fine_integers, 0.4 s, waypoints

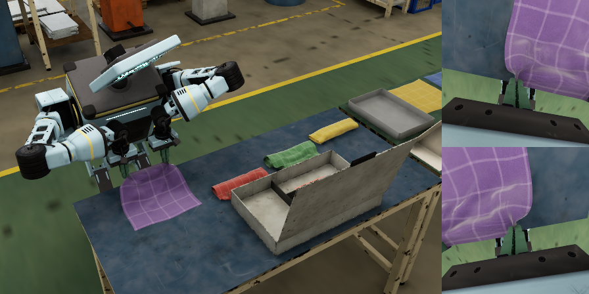R 330 -92 91, 0 1 -100, 1 -100 -1, 3. L 325 85 90, 0 1 -100, -1 -100 -1, 3. Base. Camera 1707 -473 1272, -68 41 -61, 52 86 -1
32975,-9190,9149,-31364,-151,45,290,32477,8459,8993,-31362,118,6,256,0,0,0

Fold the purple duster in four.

33120,-9192,9220,-31369,-138,121,527,32618,8521,9094,-31343,94,38,0,0,23,0
